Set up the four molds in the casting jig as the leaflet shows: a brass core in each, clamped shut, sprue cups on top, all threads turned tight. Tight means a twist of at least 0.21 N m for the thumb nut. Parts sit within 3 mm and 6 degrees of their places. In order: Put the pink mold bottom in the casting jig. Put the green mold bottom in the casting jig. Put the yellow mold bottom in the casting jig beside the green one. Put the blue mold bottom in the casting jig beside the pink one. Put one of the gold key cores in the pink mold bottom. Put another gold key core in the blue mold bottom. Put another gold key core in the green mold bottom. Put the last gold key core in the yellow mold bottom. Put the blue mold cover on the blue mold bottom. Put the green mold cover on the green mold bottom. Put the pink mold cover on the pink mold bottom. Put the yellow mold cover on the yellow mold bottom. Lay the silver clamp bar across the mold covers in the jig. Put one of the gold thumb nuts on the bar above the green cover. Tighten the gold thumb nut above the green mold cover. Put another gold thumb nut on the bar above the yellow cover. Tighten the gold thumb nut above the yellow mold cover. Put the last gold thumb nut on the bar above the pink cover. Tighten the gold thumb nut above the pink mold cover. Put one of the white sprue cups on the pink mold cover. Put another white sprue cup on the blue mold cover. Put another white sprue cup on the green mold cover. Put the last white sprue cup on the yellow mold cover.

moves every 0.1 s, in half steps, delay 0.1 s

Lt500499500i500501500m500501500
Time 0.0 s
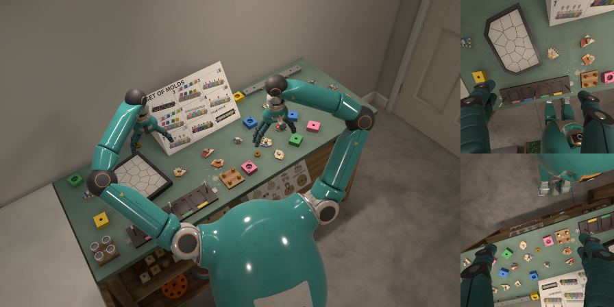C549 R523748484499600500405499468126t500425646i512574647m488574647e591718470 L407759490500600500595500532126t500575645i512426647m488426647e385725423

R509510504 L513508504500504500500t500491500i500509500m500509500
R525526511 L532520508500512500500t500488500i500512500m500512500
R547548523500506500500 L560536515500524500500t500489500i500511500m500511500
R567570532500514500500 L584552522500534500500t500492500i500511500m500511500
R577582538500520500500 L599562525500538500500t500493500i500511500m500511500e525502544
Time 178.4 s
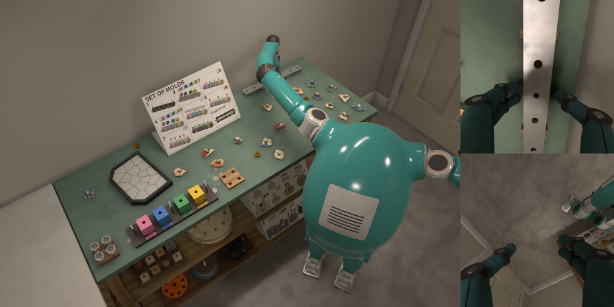C549 R728806499500600500400500492067t500457645i512542647m488542647e740761426 L535828664500600500448500585053t500536645i512465647m488466647e522762590

Lt500488500i500512500m500512500
Lt500488500i500512500m500512500
L500500500t500496499i500503499m500503499
Lt500486495i500510496m500510496
Lt500477490i500517493m500517493
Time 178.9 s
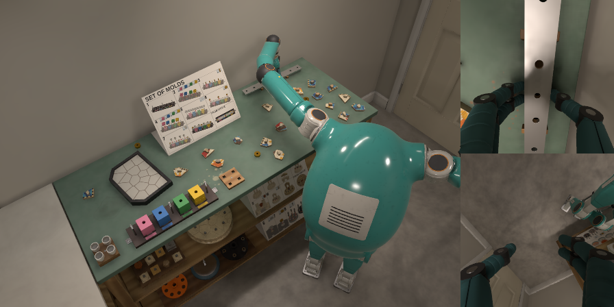C549 R728806499500600500400500492067t500457645i512542647m488542647e740761426 L535828664500600500448500585036t500527646i512474647m488474647e522762590

Lt500475489i500519493m500519493
Lt500474489i500521493m500521493
Lt500475490
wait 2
L500482500
L502462498
L510442490500508500500
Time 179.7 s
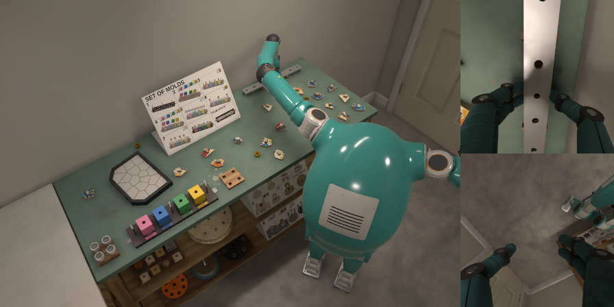C549 R728806499500600500400500492067t500457645i512542647m488542647e740761426 L535825664500600500448500585034t500525645i512474646m488474646e522761590

L522432479500518500500
L538436464500524500500
L551446449500530500500
L560456441500534500500
L561460439500534500500
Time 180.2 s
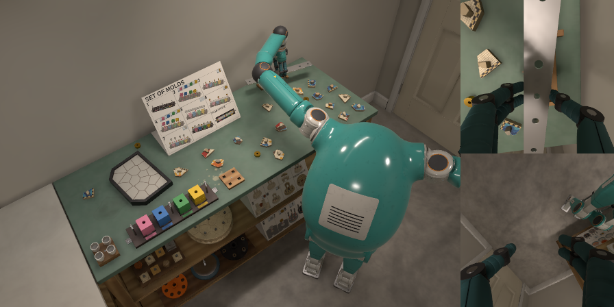C549 R728806499500600500400500492067t500457645i512542647m488542647e740761426 L546809653500600500470500596034t500525645i512474646m488474646e516755584

L563462439500534500500e486482482
L563464439498532500500e493482487
L563464439498532498500
L562464441498534498500
L560464443500532500500
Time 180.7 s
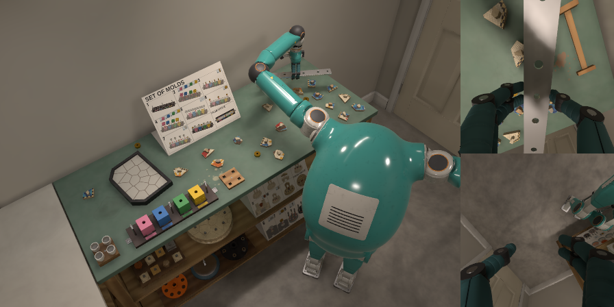C549 R728806499500600500400500492067t500457645i512542647m488542647e740761426 L563799636500600500502500600034t500525645i512474646m488474646e513751580

L557466446500528500500
L542472457498516500500
L529480472
L515490485
hold
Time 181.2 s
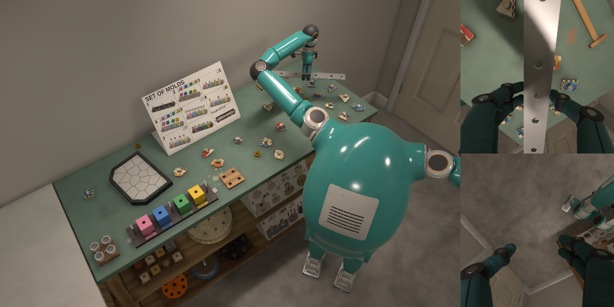C549 R728806499500600500400500492067t500457645i512542647m488542647e740761426 L573793625499600500516500599034t500525645i512474646m488474646e515750581

hold
hold
B500500502
B500500509
B499500518
B499501528
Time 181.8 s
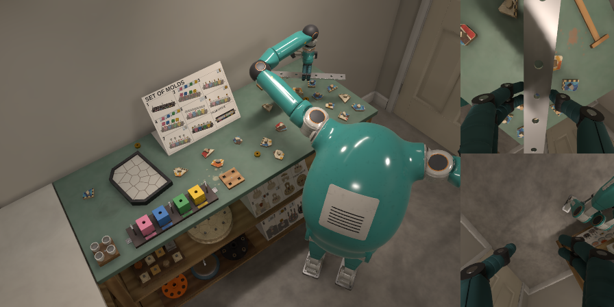C549 R727806501500600500400500490067t500457645i512542647m488542647e741761429 L571793625499600500514500599034t500525645i512474646m488474646e512750578

B499501536
B499501544
B499501552
B499501559
B499501565
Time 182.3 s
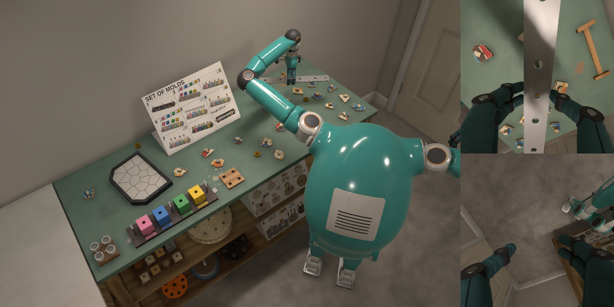C549 R721806520500600500403500474067t500457645i512542647m488542647e746761454 L546793616500600500497500600034t500525645i512474646m488474646e495750559

B499501570
B499502574
B499502577
B498501579
L500498500 B498501579
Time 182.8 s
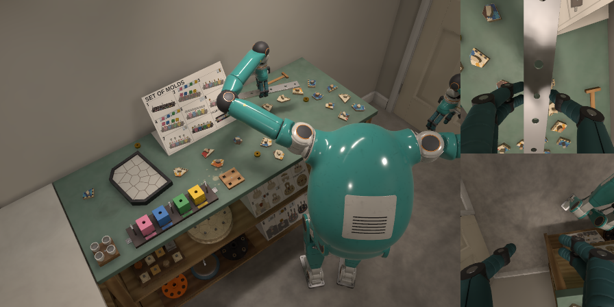C549 R703806549500600500415500448067t500457645i512542647m488542647e746761494 L508793593500600500469500595034t500525645i512474646m488474646e475750523

B499502579
B499502577
B499501574
B498501571
B498501566
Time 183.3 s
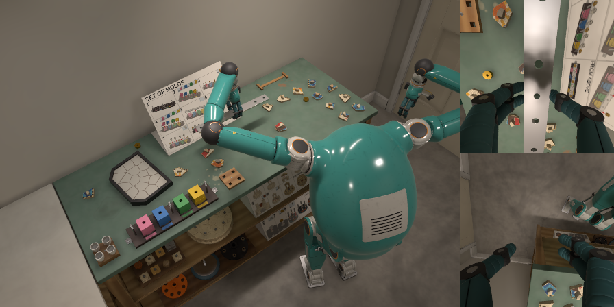C549 R677806574500600500434500425067t500457645i512542647m488542647e734761533 L478794558500600500443500582034t500525645i512474646m488474646e466750481

B499501559
B500501553
B499501546
B499501537
B499501529
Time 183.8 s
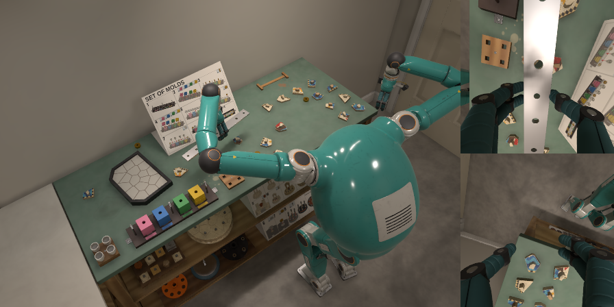C549 R655806585500600500450500413067t500457645i512542647m488542647e720761556 L463794529500600500427500568034t500525645i512474646m488474646e467750454

B500500520
B500500510
hold
hold
L489500486500502500500
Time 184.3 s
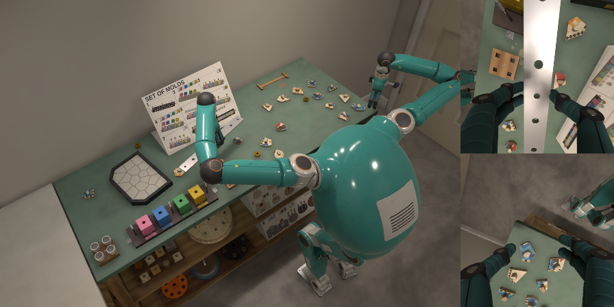C549 R649806587500600500455500411067t500457645i512542647m488542647e717761560 L461793521500600500424500564034t500525645i512474646m488474646e468750448

L476504470500504500500
L460508453500506500500
L449512439500510500500
L441514430500510500500
L439514428500510500500
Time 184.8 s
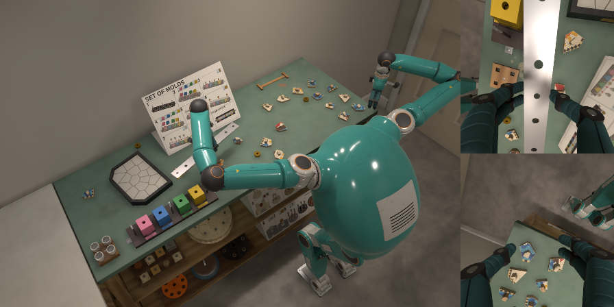C549 R649806587500600500455500411067t500457645i512542647m488542647e717761560 L451796510500600500428500569034t500525645i512474646m488474646e470752437

L439514428500512500500
L439514427500512500500
L439514427500510500500
L439512427500510502500
L439512428500512502500
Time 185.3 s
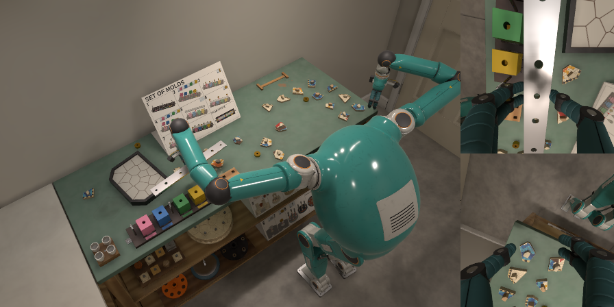C549 R649806587500600500455500411067t500457645i512542647m488542647e717761560 L433800489500600500435500576034t500525645i512474646m488474646e475753427

L439514428500512500500
L442514432500510500500
L446512435498508502500
L457508449498508502500
L471506465
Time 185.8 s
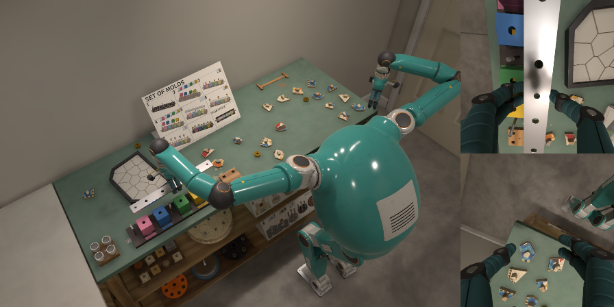C549 R649806587500600500455500411067t500457645i512542647m488542647e717761560 L417804471500600500443500582034t500525645i512474646m488474646e476753425

L484502483500502500500
hold
hold
hold
L504500489
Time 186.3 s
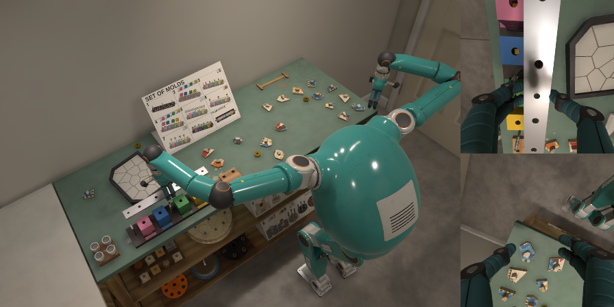C549 R649806587500600500455500411067t500457645i512542647m488542647e717761560 L414805467500600500444500583034t500525645i512474646m488474646e476753425

L507500476
L509500466
L510502459
L509504462
L507502472
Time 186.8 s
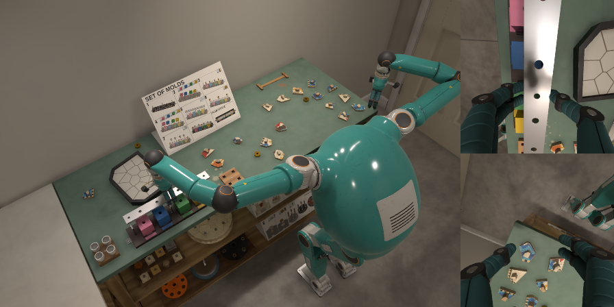C549 R649806587500600500455500411067t500457645i512542647m488542647e717761560 L416806459500600500444500583034t500525645i512474646m488474646e480752419

L503498485
hold
hold
hold
L500502500
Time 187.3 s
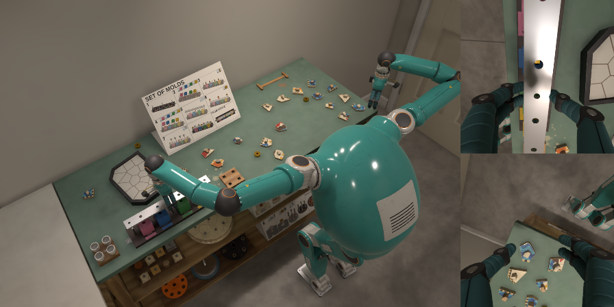C549 R649806587500600500455500411067t500457645i512542647m488542647e717761560 L417806457500600500444500583034t500525645i512474646m488474646e481752418

L502506500
L502508500
L500506500
L500506500
L500506500
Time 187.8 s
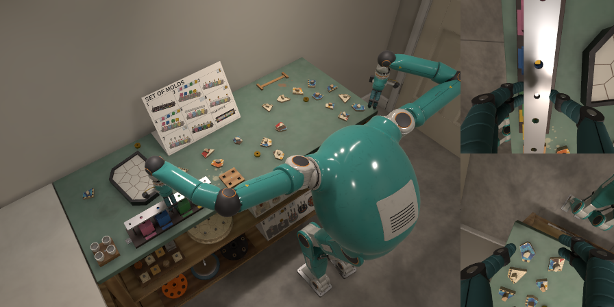C549 R649806587500600500455500411067t500457645i512542647m488542647e717761560 L417808456500600500444500583034t500525645i512474646m488474646e481752417

hold
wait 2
L500500502
L500504502
L502506500
L500508500
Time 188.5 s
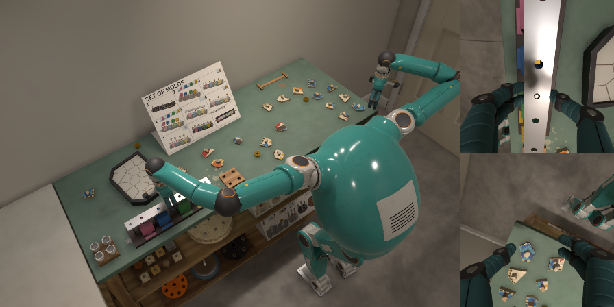C549 R649806587500600500455500411067t500457645i512542647m488542647e717761560 L417810457500600500444500583034t500525645i512474646m488474646e481752417

L500508500
L500506500
L500506500
L500508500
L500508500
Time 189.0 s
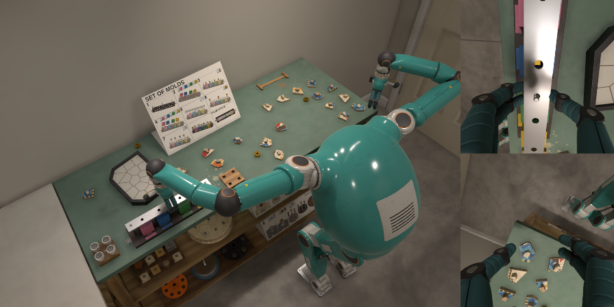C549 R649806587500600500455500411067t500457645i512542647m488542647e717761560 L417813457500600500444500583034t500525645i512474646m488474646e481752417

L500506500
L502506500
L502508500
L500506500
hold
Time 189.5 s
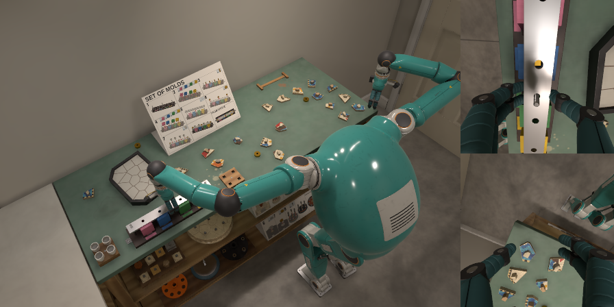C549 R649806587500600500455500411067t500457645i512542647m488542647e717761560 L417815457500600500444500583034t500525645i512474646m488474646e481752417

hold
Lt500487496i500511497m500511497
L500502500t500501500i500501500m500501500
Lt500502500i500499500m500499500
Lt500502500i500497500m500497500
Lt500503500i500496500m500496500
Lt500507500i500493500m500493500
hold
Li500496500m500496500
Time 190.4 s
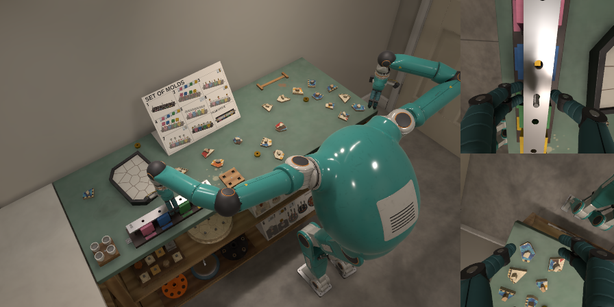C549 R649806587500600500455500411067t500457645i512542647m488542647e717761560 L417815457500600500444500583046t500532645i512468646m488468647e481752417

hold
hold
L500476500t500496500i500504500m500504500
L502452500i500505500m500505500
L507436505t500495500
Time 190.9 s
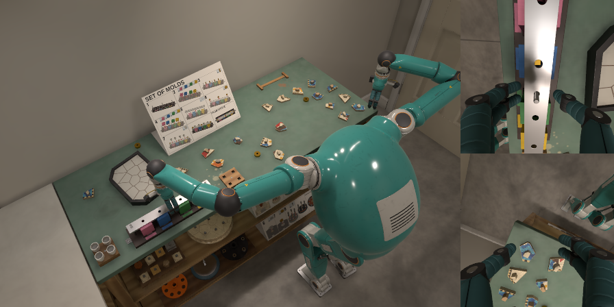C549 R649806587500600500455500411067t500457645i512542647m488542647e717761560 L417810457500600500444500583047t500532645i512468646m488468647e481752417

L517430515t500498500i500502500m500502500e498502500
L544450536t500491498i500506499m500506499e503504493
L569476558t500498500i500502500m500502500e508500488
L583498569t500493499i500506499m500506499e508498490
L590510576500500498500t500503501i500499500m500499500e505498495
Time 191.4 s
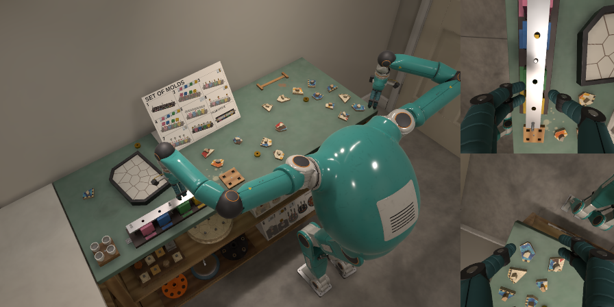C549 R649806587500600500455500411067t500457645i512542647m488542647e717761560 L431799468499600500444500583035t500526645i512474646m488473646e483751415

L593516577e498500502
L593516579i500497501e492500510
L593516577e485502517
L593514577
L593516577
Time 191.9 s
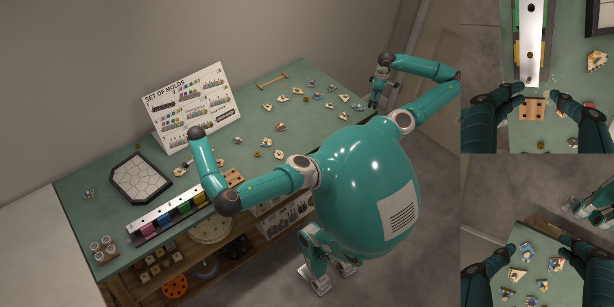C549 R649806587500600500455500411067t500457645i512542647m488542647e717761560 L457803490500600500444500583039t500529645i512472647m488473646e480752419

L595516577
L593516577
L590516576
L593516577
L593514577500500500500
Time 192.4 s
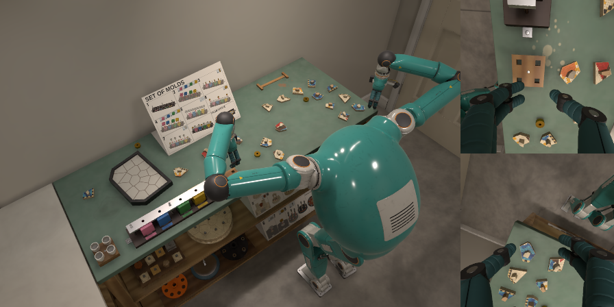C549 R649806587500600500455500411067t500457645i512542647m488542647e717761560 L483808511500600500444500583039t500529645i512472647m488472646e470752437

L593514577e471506610
L590518574e482502614
L581522568e491504610
L566528556
L539536533
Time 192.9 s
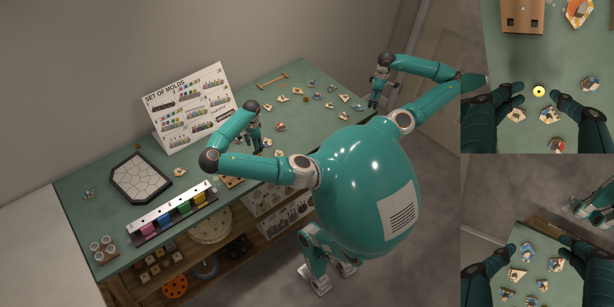C549 R649806587500600500455500411067t500457645i512542647m488542647e717761560 L506813530500600499444500583039t500529645i512472647m488472646e466754467

L516540511
L502524502
L500508500
hold
hold
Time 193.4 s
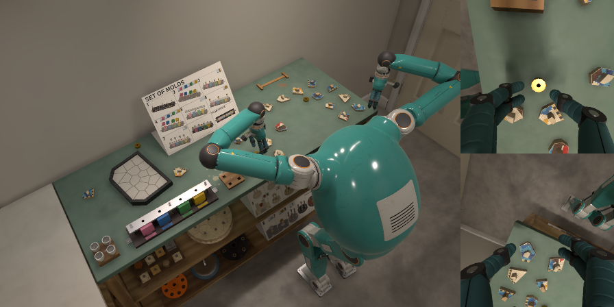C549 R649806587500600500455500411067t500457645i512542647m488542647e717761560 L509819531500600500444500583039t500529645i512472647m488472646e465757471

L498510500
L498522502
L501532504
L501536504
L500532500
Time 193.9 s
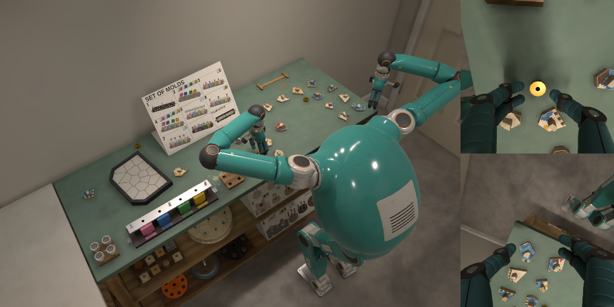C549 R649806587500600500455500411067t500457645i512542647m488542647e717761560 L509826532500600499444501583039t500529645i512472647m488472646e465760472

L500524500
L500514500
hold
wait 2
Lt500492501i500509500m500507501
Lt500489501i500512500m500511501
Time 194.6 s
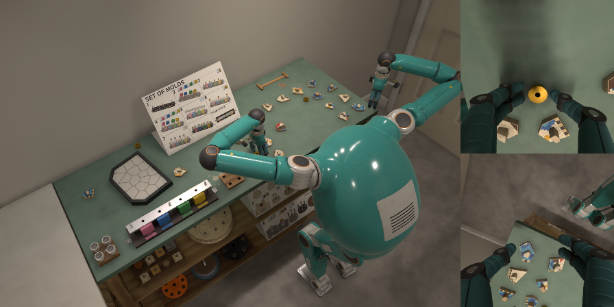C549 R649806587500600500455500411067t500457645i512542647m488542647e717761560 L509829532500600500444500583039t500529645i512472647m488473646e465761472

Lt500488500i500513500m500511500
Lt500497500i500512500m500512500
Lt500495498i500503499m500502499
Lt500489495i500507496m500505497
Lt500482492i500509495m500507496
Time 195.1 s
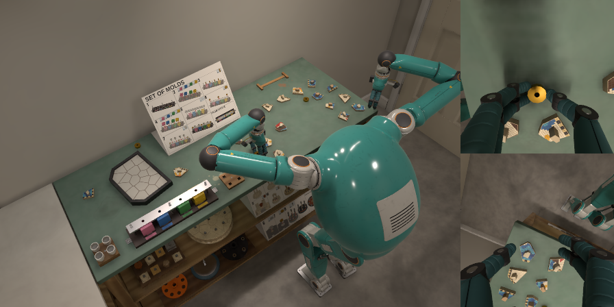C549 R649806587500600500455500411067t500457645i512542647m488542647e717761560 L509829532500600500444500583022t500521646i512482648m488483647e465761472

Lt500486494i500509496m500507497
Lt500490497i500508497m500505498
Lt500491497i500509497m500506498
hold
hold
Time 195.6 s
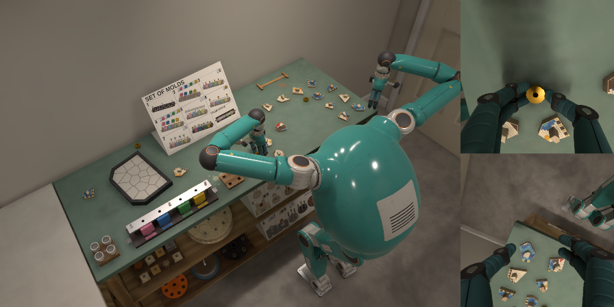C549 R649806587500600500455500411067t500457645i512542647m488542647e717761560 L509829532500600500444500583021t500519645i512480647m488482646e465761472

L500478500
L498454498
L486440489
L470440473e504466450
L444448452
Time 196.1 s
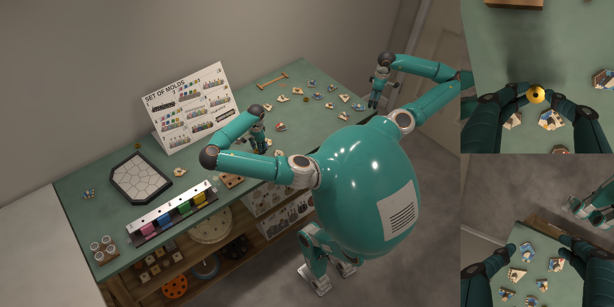C549 R649806587500600500455500411067t500457645i512542647m488542647e717761560 L506819530500600500444500583021t500519645i512480647m488482646e465756466

L424462434
L414472425
L410476424
L410478426
L410476426
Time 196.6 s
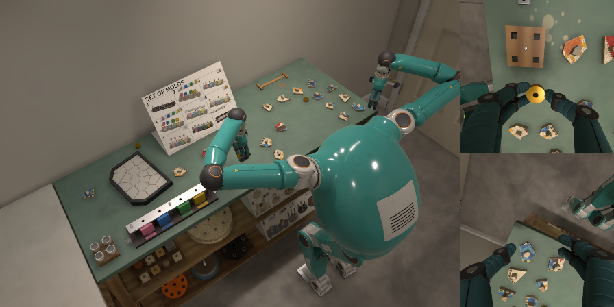C549 R649806587500600500455500411067t500457645i512542647m488542647e717761560 L484809512500600500444500583021t500519645i512480647m488482646e471752435

L412476426i500510497
L412478424i500509497
L412478426i500510497e530502447
L412478424t500489496i500511496m500508497
L412478426t500487495i500512495m500509497
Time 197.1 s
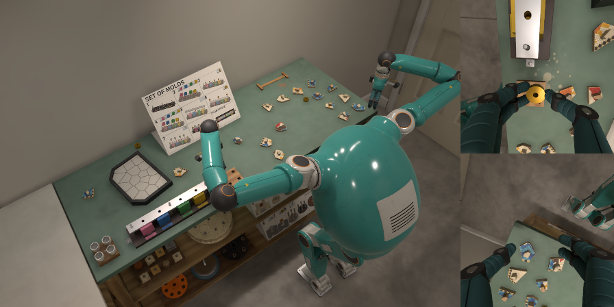C549 R649806587500600500455500411067t500457645i512542647m488542647e717761560 L459803491501600500444500583021t500519645i512481647m488482646e480751418

L410478424t500489496i500511496m500508497
L410478426t500487495i500512496m500508497
L412478426t500486495m500509497e505504493
L412478426500500502500e495506503
L415484429
